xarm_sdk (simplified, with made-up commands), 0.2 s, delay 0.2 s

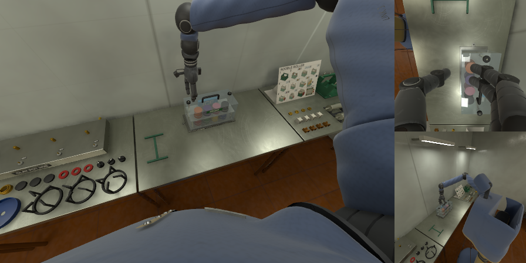R 772 -1 359, 0 0 -100, 98 20 0, 40, tips 0 -32 177, 15 31 178, -15 31 178. Base. Head -2 54. Camera 133 -7 889, 58 -2 -81, -4 -100 0
arm.set_servo_cartesian([772.2, -1.2, 358.9, 179.9, -0.1, 101.4])
arm.set_gripper_position(225)
arm.move_thumb(0.0, -32.3, 176.9)
arm.move_index(15.2, 30.5, 178.1)
arm.move_middle(-15.2, 30.6, 178.1)
base.move(0.0, 0.0, 0.0)
head.move(-2.3, 54.0)

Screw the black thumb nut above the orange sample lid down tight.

arm.set_servo_cartesian([771.6, -4.0, 358.8, 180.0, -0.1, 101.4])
arm.move_thumb(0.0, -32.2, 176.9)
arm.move_index(15.2, 31.2, 178.5)
arm.move_middle(-15.2, 30.9, 178.1)
base.move(0.0, -0.2, 0.0)
head.move(-2.4, 54.0)
